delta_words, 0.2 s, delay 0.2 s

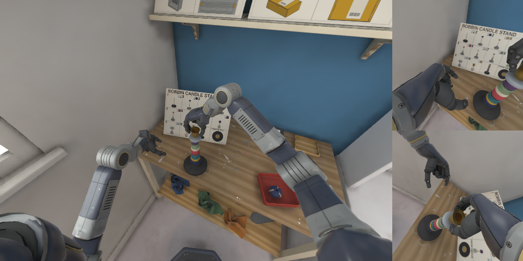R -4 444 442, 1 100 0, -87 1 50, 39, tips 14 20 124, 24 73 125, 6 73 125, -10 40 65, -22 39 58. L -158 511 413, 59 77 25, 39 0 -92, 43, tips 16 -7 125, 15 -87 126, 6 -44 74, -10 -40 66, -21 -38 59. Base. Camera 707, 0 70 71, 100 0 0

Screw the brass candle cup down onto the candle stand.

R away 1 ccw 45 close 9t501508499i500497500m500497500r500501500l501500501 L right 0 open 1t500500500i500499500m500500500r500500500l500500500 B500500500
